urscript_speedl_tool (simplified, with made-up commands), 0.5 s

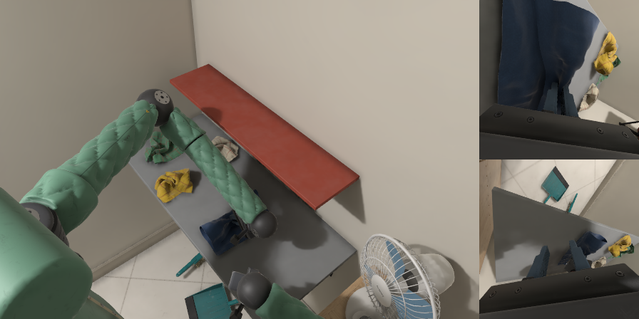R 21 1050 499, -8 85 52, -96 -21 20, 40. L -19 1125 777, -46 68 57, -42 -74 53, 8. Base. Camera 1164, 0 72 69, 100 0 0

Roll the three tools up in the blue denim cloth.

right: speedl(in_tool([0.000, 0.001, 0.000, 0.00, 0.00, 0.00]), a=5)
right: rq_move(163)
left: speedl(in_tool([0.001, 0.017, 0.005, 0.44, 0.00, 0.00]), a=5)
left: rq_move(235)
set_base([0.000, 0.000, 0.000])
